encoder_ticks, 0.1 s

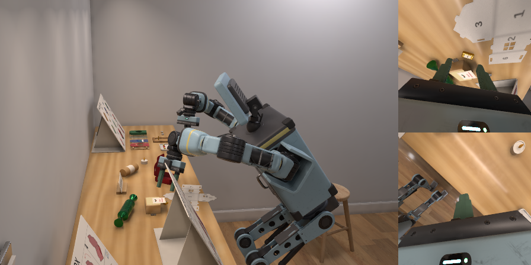R joints 152 64 -86 119 -67 93 2, 447 -262 143, 14 21 -97, 83 -55 0, 0. L joints 153 27 -111 95 -90 89 -67, 601 188 68, 29 31 -91, -76 65 -2, 58. Torso joints 247. Base. Camera 774 1827 789, -18 -94 -28, -98 18 3
3779,2780,1071,3403,1285,3109,2073,0,3794,2356,787,3129,1020,3066,1290,58,247,0,0,2048

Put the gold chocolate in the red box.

3779,2779,1071,3403,1284,3109,2073,0,3794,2354,782,3130,1013,3070,1270,61,247,0,0,2048
